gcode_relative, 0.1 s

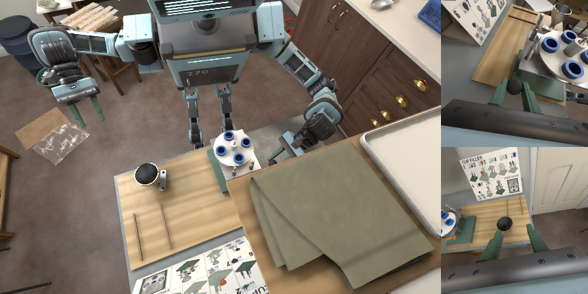R 396 -411 337, 73 19 -66, 25 -97 0, 50. L 566 180 156, 20 -68 -71, -96 -27 -2, 30. Base. Camera 849 -69 900, -46 7 -89, 17 99 0

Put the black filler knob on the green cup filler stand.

T2 G91 G1 X-10.3 Y-8.7 Z18.7 A0.0 B-0.1 C1.2 S24.2
